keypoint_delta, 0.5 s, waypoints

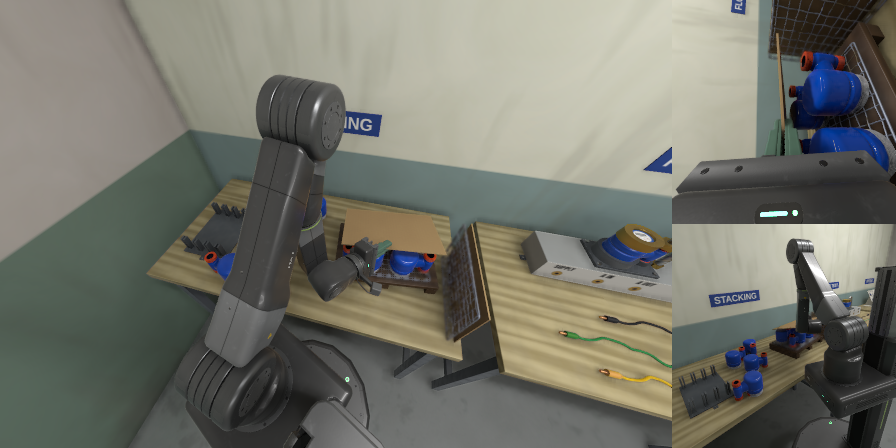R 152 552 393, 77 18 62, -3 97 -25, 3. Base. Head -53 49. Camera 751, 0 76 65, 100 0 0

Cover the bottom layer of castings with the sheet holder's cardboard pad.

R500510500501465508498534492 B500500500
